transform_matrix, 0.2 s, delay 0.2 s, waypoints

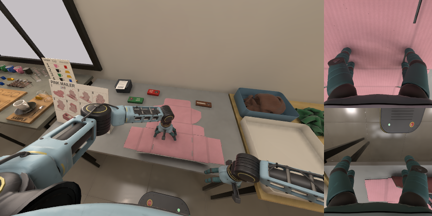R 279 -245 850, 1 0 -100, -1 100 0, 112, tips 19 -66 131, 19 66 131, -19 66 131, -19 -66 131. L 480 59 814, 0 0 -100, -1 100 0, 112, tips 19 66 131, 19 -66 131, -19 -66 131, -19 67 131. Base. Camera 126 13 1483, 65 12 -75, 19 -98 0
right matrix: -1.000 -0.005 0.006 0.279 -0.005 1.000 0.002 -0.245 -0.006 0.002 -1.000 0.850; gripper: 0.112; thumb: 0.019 -0.066 0.131; index: 0.019 0.066 0.131; middle: -0.019 0.066 0.131; ring: -0.019 -0.066 0.131
left matrix: -1.000 -0.010 0.004 0.480 -0.010 1.000 0.000 0.059 -0.004 0.000 -1.000 0.814; gripper: 0.112; thumb: 0.019 0.066 0.131; index: 0.019 -0.066 0.131; middle: -0.019 -0.066 0.131; ring: -0.019 0.067 0.131
base: 0.000 0.000 0.000

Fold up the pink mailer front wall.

right matrix: -1.000 -0.005 0.004 0.279 -0.005 1.000 0.001 -0.244 -0.004 0.001 -1.000 0.848; ring: -0.019 -0.066 0.132
left matrix: -1.000 -0.024 0.000 0.479 -0.024 1.000 0.000 0.060 0.000 0.000 -1.000 0.802; gripper: 0.102; thumb: 0.019 0.061 0.133; index: 0.019 -0.060 0.133; middle: -0.019 -0.063 0.133; ring: -0.019 0.059 0.134
